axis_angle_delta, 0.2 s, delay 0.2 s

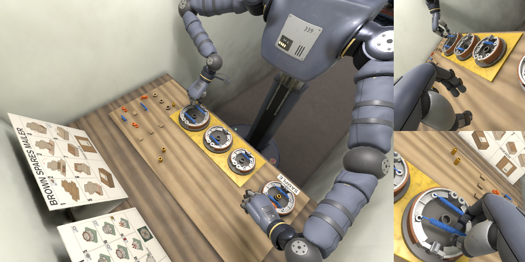R 374 -213 83, 0 0 -100, 100 1 0, 0, tips 15 38 124, 16 59 125, 7 45 63, -11 43 56, -22 42 51. L 564 272 145, 1 -24 -97, 44 87 -21, 31, tips 15 -24 124, 24 -70 125, 7 -70 126, -10 -40 66, -22 -39 60. Base. Camera 806 240 800, -39 -40 -83, -75 66 3

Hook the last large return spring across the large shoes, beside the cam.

right position: -0.1 0.0 -0.8; rotation: -0.02 0.92 0.38 0.2; thumb: 0.1 0.3 -0.1; index: 0.0 -0.4 -0.1; middle: 0.0 -0.1 0.2; ring: 0.0 0.0 0.2; little: 0.1 -0.1 0.2
left position: 0.1 0.0 -0.1; gripper: 3.1; thumb: 0.0 0.0 0.0; index: 0.0 0.1 0.0; middle: 0.0 0.0 0.0; ring: 0.0 0.0 -0.1; little: 0.0 0.0 0.0
base: 0.0 0.0 0.0
